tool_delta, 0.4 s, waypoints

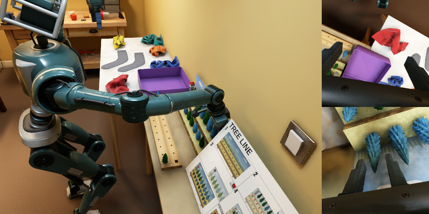R 275 636 672, 33 94 5, -15 0 99, 35. L -292 312 1053, 0 100 0, -43 0 90, 110. Base. Camera 758, 2 61 80, 100 -3 0

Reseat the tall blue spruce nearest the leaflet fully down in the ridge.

R509500530501499500494 L500500500 B500500500
